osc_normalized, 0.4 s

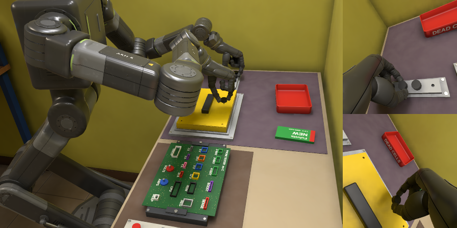R 456 -8 75, 6 -14 -99, 98 18 3, 7, tips 15 32 124, 15 62 125, 7 45 64, -10 41 57, -22 41 52. L 527 263 20, 6 -18 -98, -99 -13 -4, 7, tips 15 -32 124, 15 -63 125, 7 -44 65, -10 -41 58, -22 -41 52. Base. Camera 362 -992 636, -7 85 -53, 99 2 -10

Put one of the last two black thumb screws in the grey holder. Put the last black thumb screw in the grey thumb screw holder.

[0.000, 0.000, 0.000, 0.000, 0.000, 0.000, 1.00, 0.000, 0.000, 0.000, 0.000, 0.000, 0.000, 0.000, 0.000, 0.000, 0.000, 0.000, 0.000, 0.000, 0.000, 0.000, -0.004, 0.000, 0.035, 0.000, 0.000, 0.000, 0.78, 0.002, 0.039, 0.007, 0.000, -0.034, 0.007, 0.000, 0.000, 0.000, 0.000, 0.000, 0.000, 0.000, 0.000, 0.000, 0.000, 0.000, 0.000]
